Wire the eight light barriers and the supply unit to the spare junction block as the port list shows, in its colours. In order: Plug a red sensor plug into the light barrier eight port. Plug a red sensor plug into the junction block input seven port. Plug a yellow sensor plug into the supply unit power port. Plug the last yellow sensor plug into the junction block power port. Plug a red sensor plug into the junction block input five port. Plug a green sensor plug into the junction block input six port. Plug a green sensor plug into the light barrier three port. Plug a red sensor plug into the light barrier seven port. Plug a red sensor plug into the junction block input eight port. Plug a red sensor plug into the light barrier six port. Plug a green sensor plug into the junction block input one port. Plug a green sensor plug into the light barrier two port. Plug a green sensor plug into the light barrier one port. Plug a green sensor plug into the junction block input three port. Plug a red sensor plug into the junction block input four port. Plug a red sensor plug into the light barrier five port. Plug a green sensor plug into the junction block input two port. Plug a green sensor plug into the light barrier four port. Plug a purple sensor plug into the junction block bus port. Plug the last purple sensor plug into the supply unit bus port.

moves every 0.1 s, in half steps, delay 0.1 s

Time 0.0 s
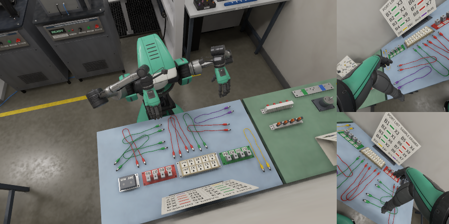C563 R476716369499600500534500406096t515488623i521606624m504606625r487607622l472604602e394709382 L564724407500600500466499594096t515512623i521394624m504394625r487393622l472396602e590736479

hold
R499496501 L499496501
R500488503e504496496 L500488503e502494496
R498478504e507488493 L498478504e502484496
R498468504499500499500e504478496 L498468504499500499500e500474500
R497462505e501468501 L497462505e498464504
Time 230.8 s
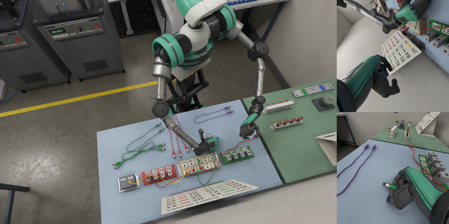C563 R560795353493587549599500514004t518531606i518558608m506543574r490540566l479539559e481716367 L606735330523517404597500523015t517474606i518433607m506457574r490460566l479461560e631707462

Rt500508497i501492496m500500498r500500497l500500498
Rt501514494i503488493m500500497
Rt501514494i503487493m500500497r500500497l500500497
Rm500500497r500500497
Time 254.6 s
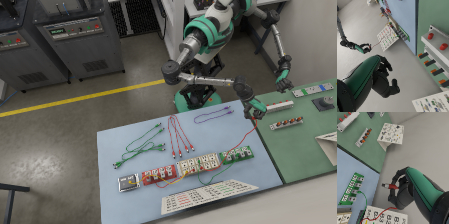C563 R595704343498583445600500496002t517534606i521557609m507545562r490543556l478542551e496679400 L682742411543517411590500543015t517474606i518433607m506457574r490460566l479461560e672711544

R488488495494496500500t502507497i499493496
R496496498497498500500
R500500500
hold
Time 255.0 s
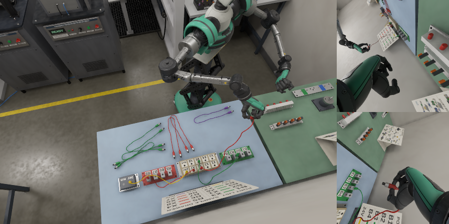C563 R594702343499582442600500498003t518534607i519558609m507545562r490543556l478542551e494678401 L682742411543517411590500544015t517474606i518433607m506457574r490460566l479461560e672711544

hold
hold
hold
hold
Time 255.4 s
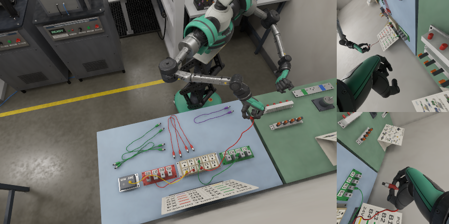C563 R593702342499582443600500498003t518533607i519558609m507545562r490543556l478542551e494678401 L682742411543517411590500544015t517474606i518433607m506457574r490460566l479461560e672711544

B500496496
B500488490
B499479482
B499471475
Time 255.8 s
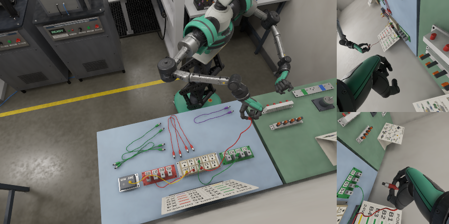C563 R587702340497582442600500495003t518533607i519558609m507545562r490543556l478542551e489678400 L677742405540517410591500541015t517474606i518433607m506457574r490460566l479461560e670710537

B499464468
B498457463
B497452458
B497448455
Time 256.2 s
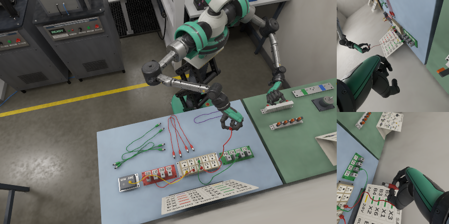C563 R557702325491582443599500485003t518533607i519558609m507545562r490543556l478542551e466678396 L654742381531517406595500531015t517474606i518433607m506457574r490460566l479461560e661711514

B497446453
B497445452
B497445452
B498447454
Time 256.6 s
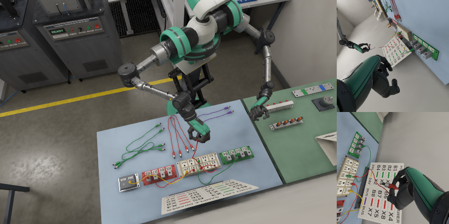C563 R516702312484582445596500472003t518533607i519558609m507545562r490543556l478542551e436678395 L619742354518517403598500518015t517474606i518433607m506457574r490460566l479461560e646711485

B498451457
B498456461
B498462467
B499470474
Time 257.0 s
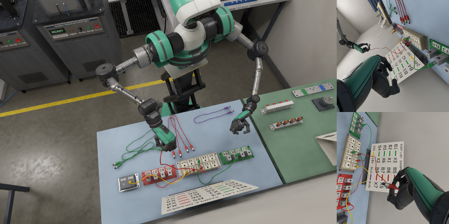C563 R481703305478582447592500461003t518533607i519558609m507545562r490543556l478542551e412678397 L589742336507517402600500507015t517474606i518433607m506457574r490460566l479461560e630711463

B499478481
B500486488
hold
hold
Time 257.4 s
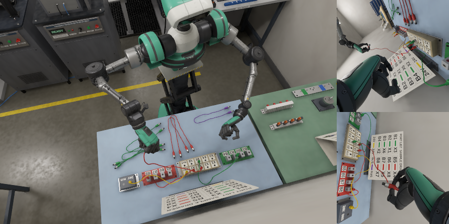C563 R469702304476582448590500457003t518533607i519558609m507545562r490543556l478542551e403678398 L578742330503517402600499503015t517474606i518433607m506457574r490460566l479461560e624711456

hold
hold
hold
hold
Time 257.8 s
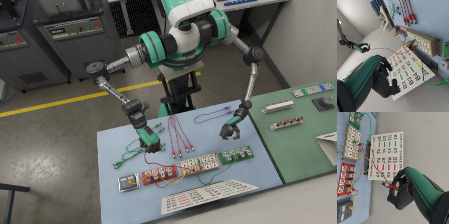C563 R470702304476582448590500457003t518533607i519558609m507545562r490543556l478542551e404678398 L579742331503517402600500503015t517474606i518433607m506457574r490460566l479461560e624711456

hold
hold
hold
hold
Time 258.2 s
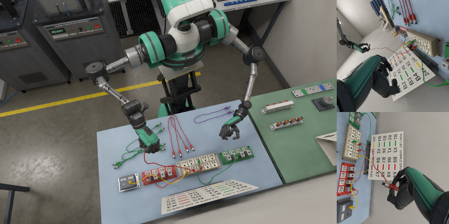C563 R470702304476582448590500457003t518533607i519558609m507545562r490543556l478542551e404678398 L579742330503517402600500503015t517474606i518433607m506457574r490460566l479461560e624711456

R499514499499500501500 L486498496
R496532496494500503500 L468496491
R496562490488500505500 L440494481500502500500
R495588486485502508500 L417490473
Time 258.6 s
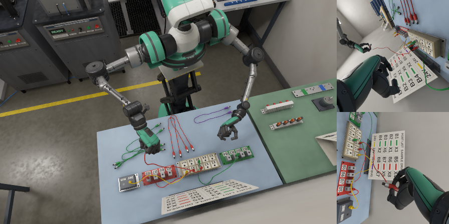C563 R470709303474579445590500457003t518533607i519558609m507545562r490543556l478542551e403677399 L572741329503517402600500503015t517474606i518433607m506457574r490460566l479461560e622711453

R494614481480502510500t500508496i501492496 L394488466500504500500
R494628478477502510500t500509495i501490495 L382488464
R497636476477500510500t501511494i502489494 L375488462500504500500
R500638473475500511500t501512494i502488493 L377486462
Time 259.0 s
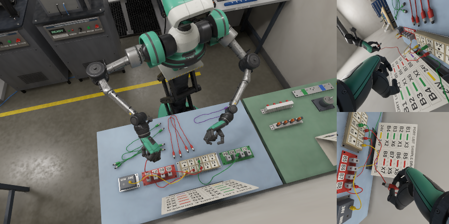C563 R469733298468568434590500456002t518534606i519558609m507545562r490543556l478542551e404681398 L549739321500517401600500500015t517474606i518433607m506457574r490460566l479461560e612711440

R502636472475500511500t501513494i502487493 L389488465500504500500
R505634469475500511500t502514493i502485491 L402490472
R506620468478500512500 L429492480
R506604471481500509500 L455494489
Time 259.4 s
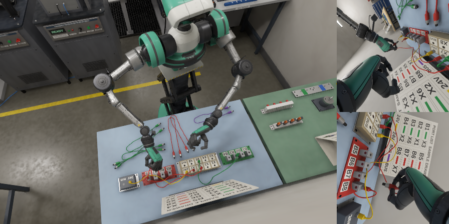C563 R469760291463554424590500456002t518534606i518557609m507545562r490543556l478542551e411695391 L528737315498517401600500498015t517474606i518433607m506457574r490460566l479461560e599711429

R506574476485500508500i503486492 L482498495
R504548483490502504500 L494498500500502500500
R500520492494502503500
Rt501510495i502489494
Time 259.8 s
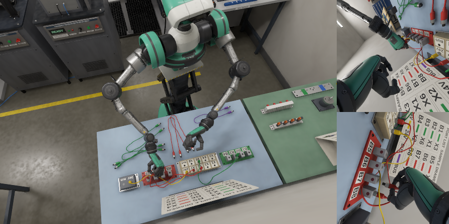C563 R470771288461547421590500456002t518534606i518557609m507545562r490543556l478542551e416704389 L526737314498517402600500498015t517474606i518433607m506457574r490460566l479461560e597710428

Rt501506497i502493496
hold
hold
Ri501492496
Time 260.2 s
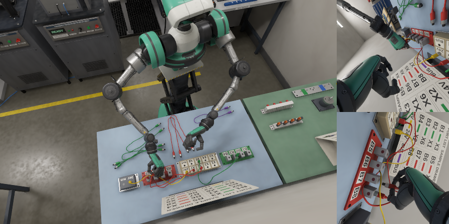C563 R469771288461547421590500456002t518534606i519558609m507545562r490543556l478542551e416704389 L526737314498517402600500498015t517474606i518433607m506457574r490460566l479461560e598710428

hold
R499498499
hold
hold
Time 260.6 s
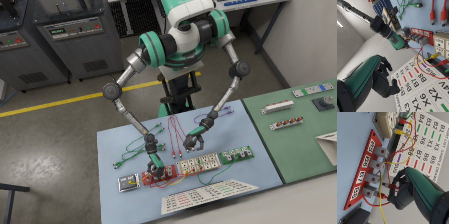C563 R469771287461547421590500456002t518534606i519558609m507545562r490543556l478542551e416704389 L526737314498517402600500498015t517474606i518433607m506457574r490460566l479461560e598710428

hold
R503502503499500496500
R505504506497500494500
R505506506496500493500e501502499
R503506503
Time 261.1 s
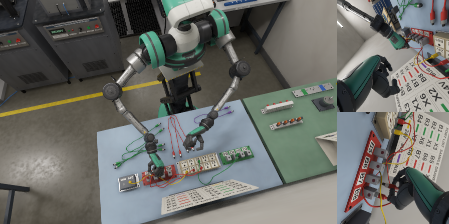C563 R470772288462547420590496456002t518534606i519558609m507545562r490543556l478542551e416705389 L526737314498517402600500498015t517474606i518433607m506457574r490460566l479461560e598710428

R500510500497500497500
R500514500
R500510500
R500504497
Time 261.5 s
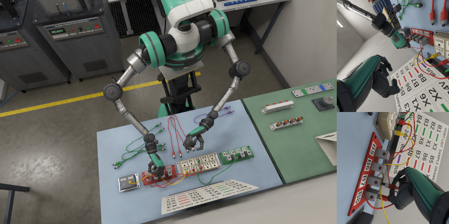C563 R470774288463547420589495456002t518534606i519558609m507545562r490543556l478542551e417706389 L526737314498517402600500498015t517474606i518433607m506457574r490460566l479461560e598710428

R505502488
R507502475
R509502465t501506498
R508500466
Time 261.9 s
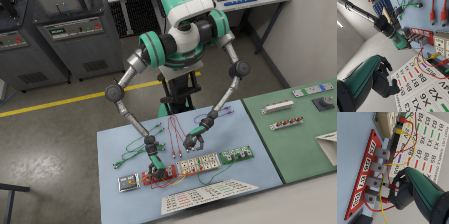C563 R471775284463547420590495456002t518534606i519558609m507545562r490543556l478542551e420708388 L526737314498517402600500498015t517474606i518433607m506457574r490460566l479461560e598710428

R505498479t500507497i501491495
R502498496t500506497
R496498514
R494498527
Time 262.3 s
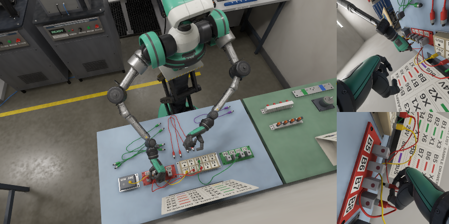C563 R472775282463547420590495456003t518534606i518558609m507545562r490543556l478542551e421709387 L526737314498517402600500498015t517474606i518433607m506457574r490460566l479461560e598710428

R493498528
R495498521
hold
R500500503
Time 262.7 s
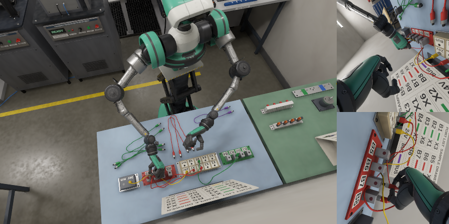C563 R471774286463547420590495456003t518534606i518558609m507545562r490543556l478542551e418707389 L526737314498517402600500498015t517474606i518433607m506457574r490460566l479461560e598710428

hold
R500502500
R501506501
R500508503
R500510503
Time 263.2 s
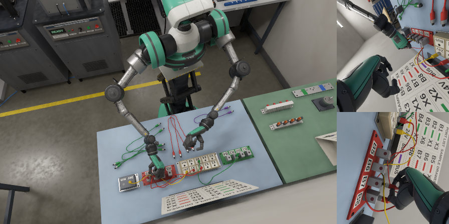C563 R471775286463547420590495456002t517534606i518558609m507545562r490543556l478542551e418708389 L526737314498517402600500498015t517474606i518433607m506457574r490460566l479461560e598710428

R500512503
R500512503t501507497
Rt502508497i502490494
Rt502509496i502488493
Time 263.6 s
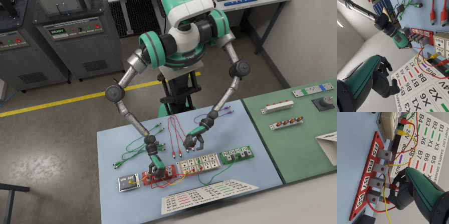C563 R471776287463546420589494456002t517534606i518558609m507545562r490543556l478542551e419709389 L526737314498517402600500498015t517474606i518433607m506457574r490460566l479461560e598710428

Rt502511495i502487492
Rt503514493i504484490 L499500499
R497514503t503521488i503478484m500500501r500500501
R493522507t504521488
